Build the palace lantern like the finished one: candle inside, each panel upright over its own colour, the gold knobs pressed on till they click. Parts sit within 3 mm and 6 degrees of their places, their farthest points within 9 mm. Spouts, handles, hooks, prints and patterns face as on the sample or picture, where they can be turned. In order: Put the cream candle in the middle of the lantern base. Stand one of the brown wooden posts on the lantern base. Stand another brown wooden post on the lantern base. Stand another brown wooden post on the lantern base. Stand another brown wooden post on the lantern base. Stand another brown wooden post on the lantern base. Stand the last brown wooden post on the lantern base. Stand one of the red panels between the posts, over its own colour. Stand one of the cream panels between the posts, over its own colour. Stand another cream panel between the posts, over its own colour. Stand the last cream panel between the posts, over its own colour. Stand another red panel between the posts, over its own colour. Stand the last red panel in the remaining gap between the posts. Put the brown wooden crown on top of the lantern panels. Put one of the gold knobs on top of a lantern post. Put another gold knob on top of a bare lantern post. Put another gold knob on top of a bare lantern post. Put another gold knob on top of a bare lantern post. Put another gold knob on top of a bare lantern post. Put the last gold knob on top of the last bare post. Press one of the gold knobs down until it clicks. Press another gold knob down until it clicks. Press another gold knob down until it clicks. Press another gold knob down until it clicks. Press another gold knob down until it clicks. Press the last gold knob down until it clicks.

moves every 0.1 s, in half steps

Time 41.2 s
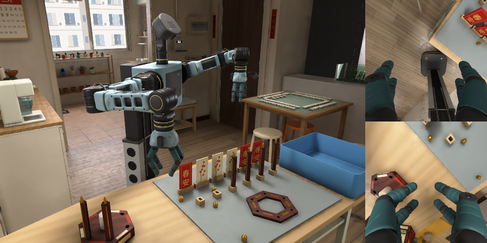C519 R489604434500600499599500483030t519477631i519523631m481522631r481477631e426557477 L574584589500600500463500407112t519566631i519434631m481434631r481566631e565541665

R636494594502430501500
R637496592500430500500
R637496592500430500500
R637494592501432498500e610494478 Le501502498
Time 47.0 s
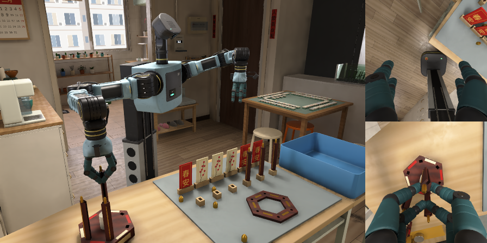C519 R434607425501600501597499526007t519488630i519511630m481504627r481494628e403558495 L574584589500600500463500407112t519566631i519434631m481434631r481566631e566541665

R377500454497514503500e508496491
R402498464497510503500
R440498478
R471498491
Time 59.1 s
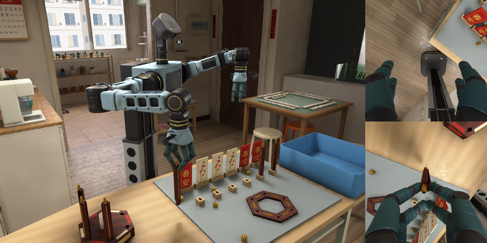C519 R495607444501600501414500551007t519488630i519511630m481505628r481495628e425557477 L574584589500600500463500407112t519566631i519434631m481434631r481566631e565541665

R363500429499406502500
R366498432499416502500
R375498437497428500500
R395498445497442500500
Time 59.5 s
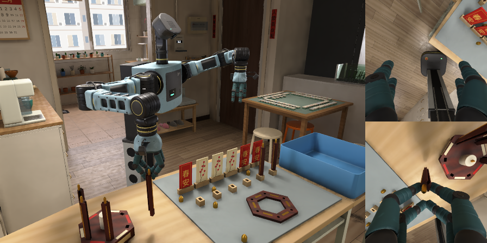C519 R471607431501600501400501501007t519488630i519511630m481505628r481495628e415556484 L574584589500600500463500407112t519566631i519434631m481434631r481566631e565541665

R417498459499458502500e484502513
R450498476499474502500e493504505
Re497508500
hold
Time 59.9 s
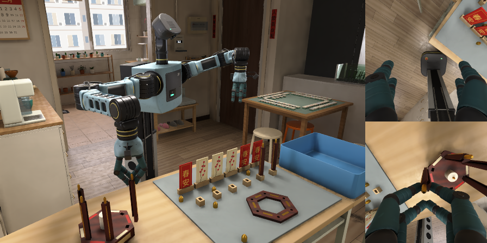C519 R460607425501600501402501481007t519488630i519511630m481505628r481495628e413557486 L574584589500600500462500407112t519566631i519434631m481434631r481566631e565541665

R499498502
hold
R497498503
R486502504
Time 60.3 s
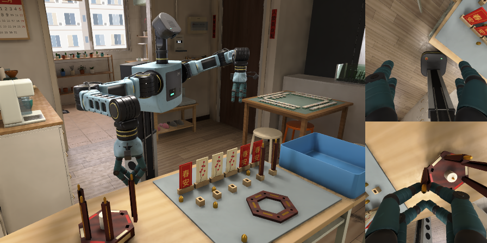C519 R460607425500600500402500481007t519488630i519511630m481505628r481495628e413557486 L574584589500600500463500407112t519566631i519434631m481434631r481566631e565540665

R472506505
R462512505
R462514505
R473514504
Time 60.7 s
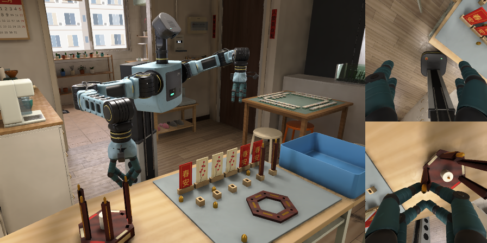C519 R455609426500600500402500481007t519488630i519511630m481505628r481495628e410557488 L574584589500600500462500407112t519566631i519434631m481434631r481566631e565540665

R485512503
R493510502
R496508502
R497510503
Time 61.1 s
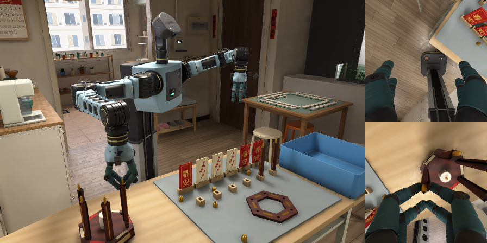C519 R453611426500600500402500481007t519488630i519511630m481505628r481495628e409557489 L574584589500600500463500407112t519566631i519434631m481434631r481566631e565540665

R497512503
hold
hold
hold
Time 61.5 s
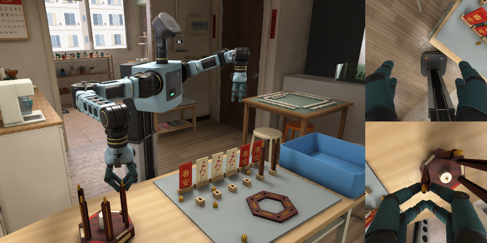C519 R453613426500600500402500481007t519488630i519511630m481505628r481495628e409557489 L574584590500600500463500407112t519566631i519434631m481434631r481566631e565540665

hold
R500506506496500502500
R501512508494500500500
R501516508
R499516507
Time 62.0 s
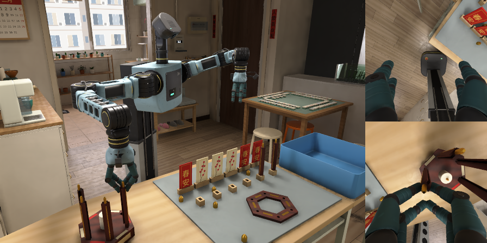C519 R453614426500600498402499481007t519488630i519511630m481505628r481495628e408557490 L574584590500600500463500407112t519566631i519434631m481434631r481566631e566540665

R499520504
R499522502
R500522500502500501500
R500520500
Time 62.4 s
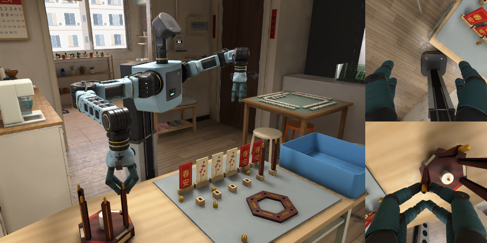C519 R453617427500600497402499481007t519488630i519511630m481505628r481495628e408557490 L574584590500600500463500407112t519566631i519434631m481434631r481566631e566540665

R499516502
R499512502
R499510502
hold
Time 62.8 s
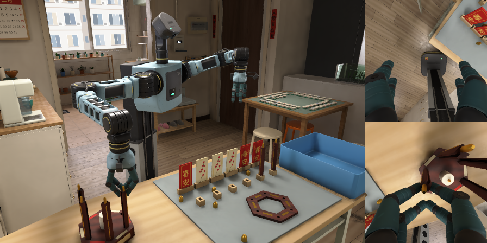C519 R453618427500600497402499481007t519488630i519511630m481505628r481495628e408557490 L574584590500600500463500407112t519566631i519434631m481434631r481566631e566540665

hold
R499502502t500514494i500477488m500483490r500517490
R499498502t500505498i500492497m500494497r500506497
Rt500499500i500501500m500501500r500499500
Rt500497500i500503500m500503500r500497500
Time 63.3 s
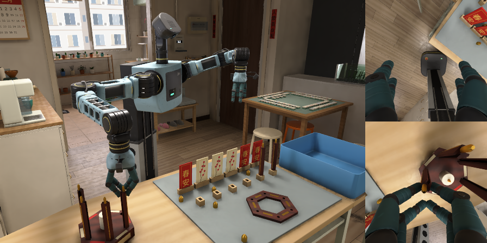C519 R453618426500600498402499481010t519487630i519513631m481507628r481494629e408557490 L574584589500600500463500407112t519566631i519434631m481434631r481566631e565540665

Rt500495500i500505500m500505500r500495500
Rt500491500i500509500m500511501r500488501
Rt500492501m500512502r500488502
Rt500496501m500510502r500489502
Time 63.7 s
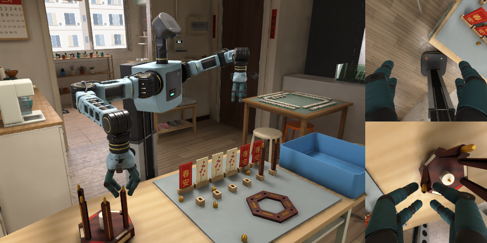C519 R453618426499600498402499481026t519478631i519520631m481517630r481483630e408557490 L574584589500600500463500407112t519566631i519434631m481434631r481566631e565540665

Rm500506502
Rm500504501
R500496503
hold
hold
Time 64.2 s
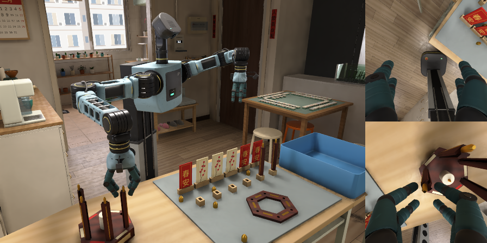C519 R453618427499600498402499481027t519478631i519522631m481522631r481479631e408557490 L574584589500600500463500407112t519566631i519434631m481434631r481566631e565540665

hold
R499468504t500498500i500501500m500501500r500498500
R506438508
R541424529m500501500e504502495
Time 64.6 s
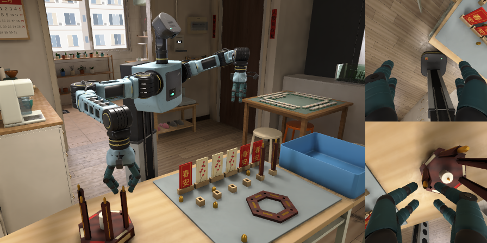C519 R453613427500600498402499481029t519477631i519523631m481522631r481478631e408556490 L574584589500600500463500407112t519566631i519434631m481434631r481566631e565540665

R580434554
R614456575500498500500
R632476585
R640490589501496498500
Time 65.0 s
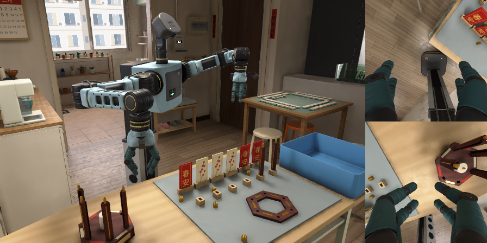C519 R471604438499600497402499481030t519477631i519523631m481523631r481477631e411556487 L574584590500600500463500407112t519566631i519434631m481434631r481566631e565540665

R641494590503496500500
R641496593501496498500
R641496593501496498500
R641496593501496498500
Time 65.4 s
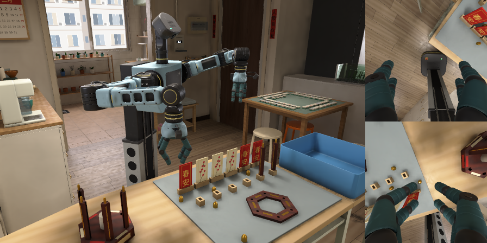C519 R496604453499600497402499478030t519477631i519523631m481523631r481477631e424556478 L574584589500600500462500407112t519566631i519434631m481434631r481566631e566540665

R641494593501496498500
R641496593501496498500
R641496593503496497500
R641496593503496497500
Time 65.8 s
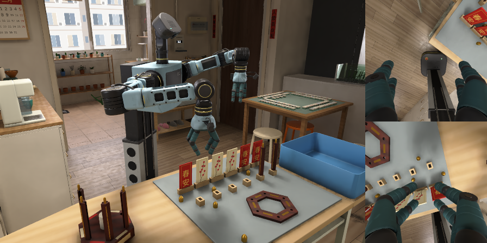C519 R521603468499600498403499476030t519477631i519523631m481523631r481477631e445557471 L574584589500600500463500407112t519566631i519434631m481434631r481566631e565540665

R641494593501496498500e649502495 Le500500497
R641494593501496498500
R640494592501496498500
R640496592501496498500
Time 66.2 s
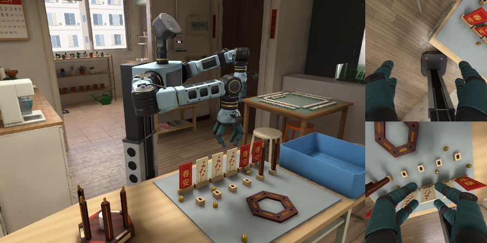C519 R546602484499600499404499473030t519477631i519523631m481523631r481477631e472558471 L574584589500600500462500407112t519566631i519434631m481434631r481566631e565540665

R640496592500496497500
R640498592500496497500
R635502588
R610520572500498497500
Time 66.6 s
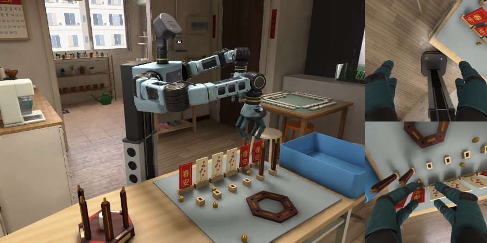C519 R571602499499600500404499471030t519477631i519523631m481523631r481477631e497557483 L575584590500600500463500407112t519566631i519434631m481434631r481566631e565540665

R578534553
R541530529
R517516511
hold
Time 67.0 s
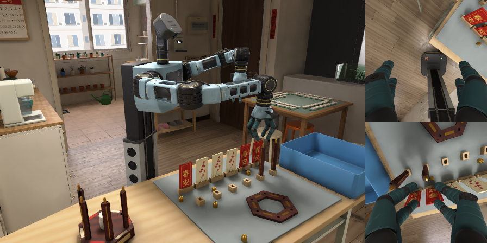C519 R582607506499600500404499471030t519477631i519523631m481523631r481477631e507558491 L575584590500600500462500407112t519566631i519434631m481434631r481566631e565540665

hold
hold
hold
hold
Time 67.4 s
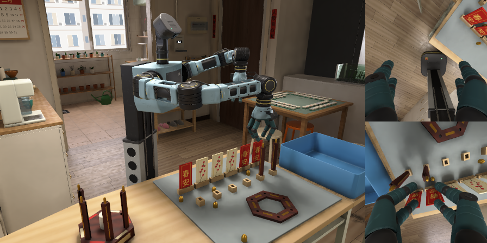C519 R582607506500600500404500471030t519477631i519523631m481523631r481477631e507558491 L575584590500600500463500407112t519566631i519434631m481434631r481566631e565540665

hold
R496500499
hold
hold
